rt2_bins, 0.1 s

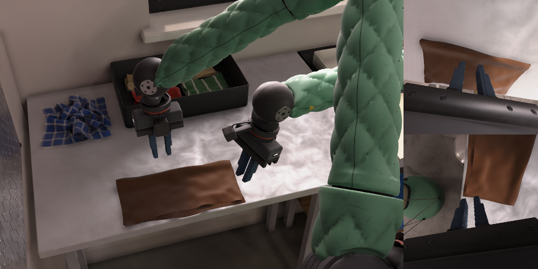R 477 345 83, -4 25 -97, 84 53 10, 13. L 567 535 88, -7 -4 -100, 21 -98 2, 22. Camera -356 519 943, 75 -7 -66, -9 -100 0

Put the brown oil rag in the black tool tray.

0 127 131 128 126 123 141 225 128 127 127 129 128 128 204
